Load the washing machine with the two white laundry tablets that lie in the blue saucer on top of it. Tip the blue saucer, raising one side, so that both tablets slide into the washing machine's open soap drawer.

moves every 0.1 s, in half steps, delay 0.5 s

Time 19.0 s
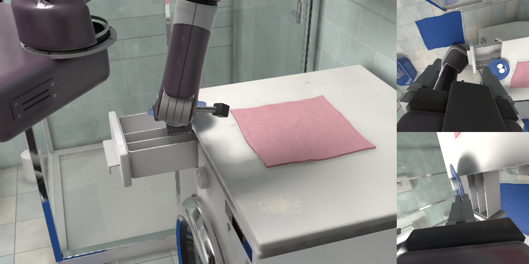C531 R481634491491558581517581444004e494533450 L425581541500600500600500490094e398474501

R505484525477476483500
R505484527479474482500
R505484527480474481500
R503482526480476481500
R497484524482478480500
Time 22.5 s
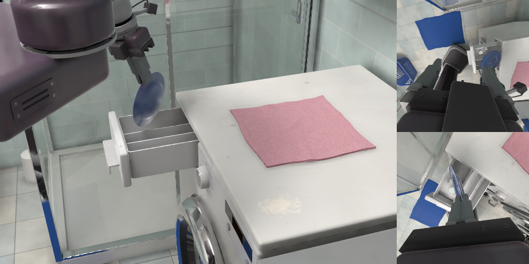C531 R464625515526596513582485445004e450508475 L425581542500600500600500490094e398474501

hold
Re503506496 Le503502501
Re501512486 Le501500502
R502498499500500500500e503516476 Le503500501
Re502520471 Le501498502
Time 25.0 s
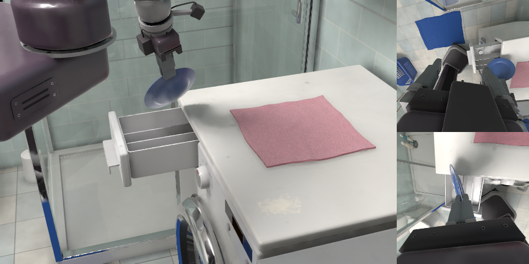C531 R482616503511593534543527414004e466499456 L425581542500600500600500490094e399473502

R554508452517534498500
R553510451517536498500
R548510451517536498500e529522486
R545510448517534498500e533522489
R544508446519534497500e532520487
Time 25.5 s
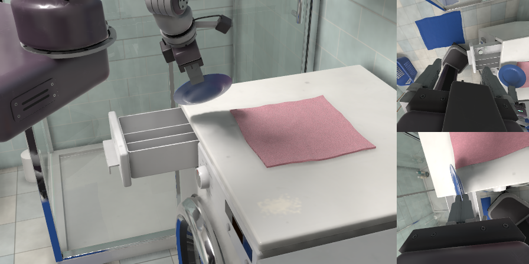C531 R498616493523588542515539409004e474499449 L425581542500600500600500490094e399474502

R543506445518534495500e535522490 Le500502500
R540504444518534495500e532522487
R537504443518534495500e533524484
R535506442519534497500e533528486
R532508442519534494500e534532483
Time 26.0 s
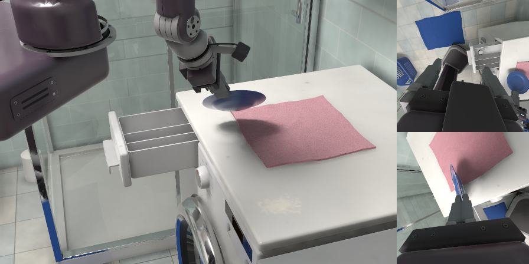C531 R511619480539580546488553416004e482504445 L425581542500600500600500490094e399473502

R528512439519534494500e533540482 Le499502498
R525516438519534494500e532546480 Le501502502
R525520438519534494500e537554480 Le502500504
R523524437520534491500e535560476 Le502500504
R520530437520534491500e529568473 Le501498502
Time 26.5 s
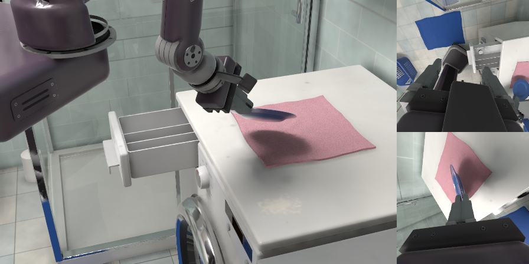C531 R522620465556571543468567433004e491510441 L425581541500600500600500490094e399474502

R517536436519532489500e528576471 Le503500501
R515540435519532489500e523580467 Le499500503
R510540435519532489500
R507538442518528490500
R504536450514524492500
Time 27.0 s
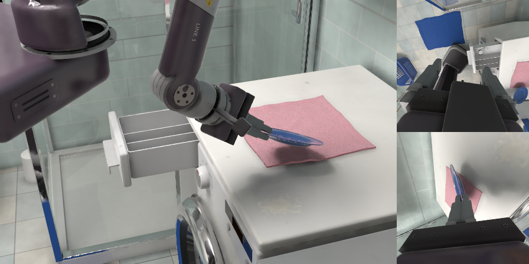C531 R529626448572559535456579458004e500525434 L425581542500600500600500490094e399473502

R502528462512518493500
R501524472509514495500
R500520479507510496500
R499516487505506497500
R498508492
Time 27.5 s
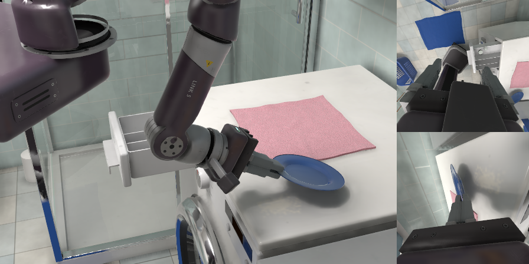C531 R532636432585548522455588482004e503543424 L425581541500600500600500490094e399473502

R496502497500502500500
hold
hold
hold
hold
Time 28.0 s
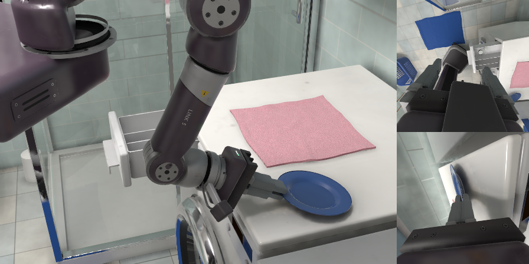C531 R533641428588544518457590491004e502551420 L425581541500600500600500490094e399473502

hold
hold
R496500500
hold
R497498499
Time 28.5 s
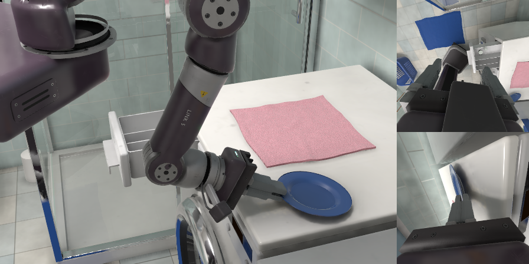C531 R533641428588544517457590491004e502551421 L425581541500600500600500490094e399473502

hold
R497498499500500500528
hold
hold
hold
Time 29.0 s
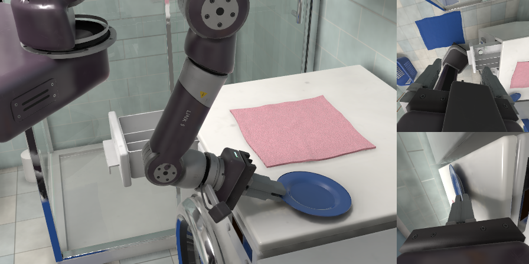C531 R533642428588544517457590491004e502551422 L425581541500600500600500490094e399473502

R497498499
R490498499502500499500
R479496495503500501500
R468494492502498504500
R466484491498500505500e509492495
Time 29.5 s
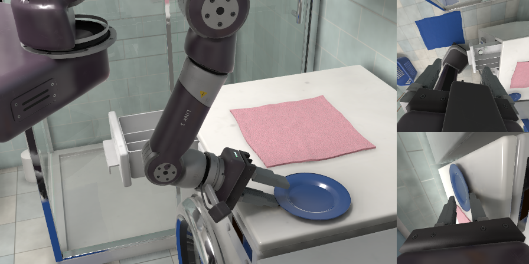C531 R533642428588544517457590491032e502551422 L425581541500600500600500490094e399473502

R471472493497500511500e518468504 Le499502498
R475456496498500517500
R474438494497500520500
R474430494497500520500
R479442495497500515500
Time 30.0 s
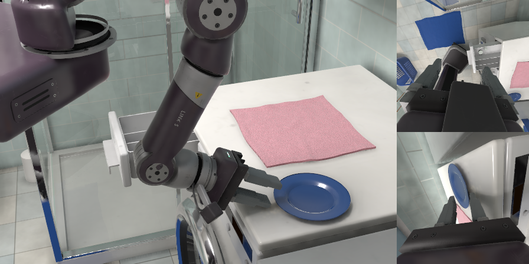C531 R527640427587546518455589491032e502550421 L425581541500600500600500490094e399473502

R487458498498500508500
R495478498
R499492498500500500500
hold
hold
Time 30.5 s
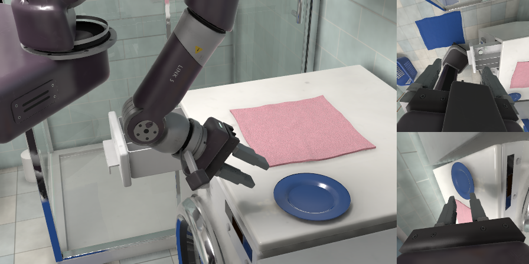C531 R521626425578560516441580488032e505530421 L425581541500600500600500490094e399474502

R497498499500500500500
hold
hold
hold
hold
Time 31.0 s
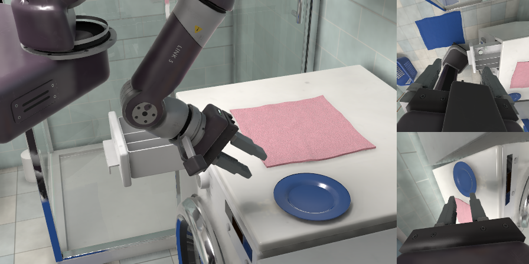C531 R520624425577561516440579488032e505527421 L425581541500600500600500490094e399474502

hold
hold
hold
hold
hold
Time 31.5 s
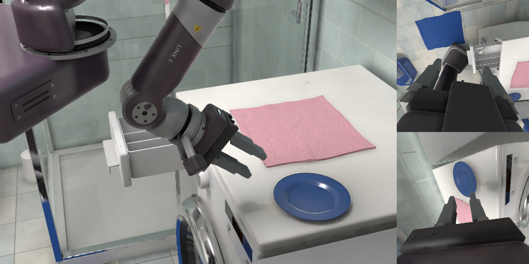C531 R520624425577562516440579488032e505527421 L425581541500600500600500490094e399474502

hold
hold
hold
hold
hold
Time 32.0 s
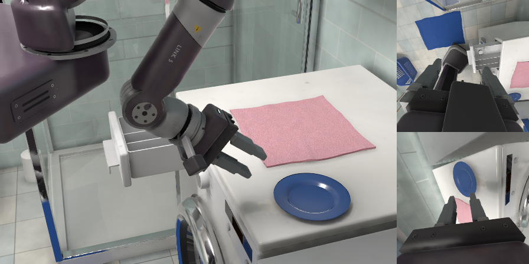C531 R520624425577562516440579488032e505527421 L425581541500600500600500490094e399474502

hold
hold
hold
hold
hold
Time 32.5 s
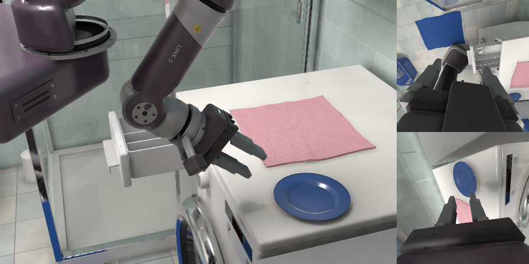C531 R520624425577562516440579488032e505527421 L425581541500600500600500490094e399474502

done
